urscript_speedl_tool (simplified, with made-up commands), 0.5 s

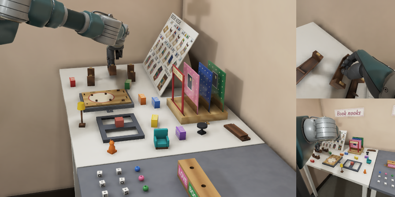R -163 618 1794, 0 100 -1, -26 1 97, 0, tips 15 39 124, 23 54 126, 6 53 126, -10 40 58, -21 40 53. Base. Camera 1462, 0 40 92, 100 -1 0

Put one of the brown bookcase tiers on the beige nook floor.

speedl(in_tool([0.009, -0.221, -0.035, -0.01, -0.01, -0.06]), a=5)
rq_move(255)
set_thumb([0.000, 0.000, 0.000])
set_index([0.000, 0.000, 0.000])
set_middle([0.000, 0.000, 0.000])
set_ring([-0.002, 0.001, -0.001])
set_little([0.000, 0.000, 0.000])
set_base([0.000, 0.000, 0.000])
